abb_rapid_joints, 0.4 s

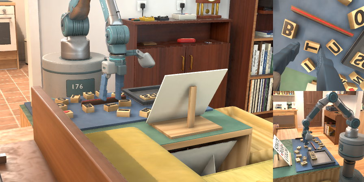R joints -6 41 98 0 41 -9, 602 62 63, 0 0 -100, -26 96 0, 56. Torso joints 65. Base. Camera 2029 -358 515, -91 32 -28, 33 94 2
MoveAbsJ [-6.3,41.0,97.9,-0.3,40.9,-8.8], vmax, fine, tool0;
g_MoveTo 55.9;
Set_torso [64.7];
Set_base [0.0,0.0,0.0];

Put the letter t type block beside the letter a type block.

MoveAbsJ [-6.5,42.0,97.9,-0.3,40.0,-8.6], vmax, fine, tool0;
Set_base [0.0,0.1,0.0];
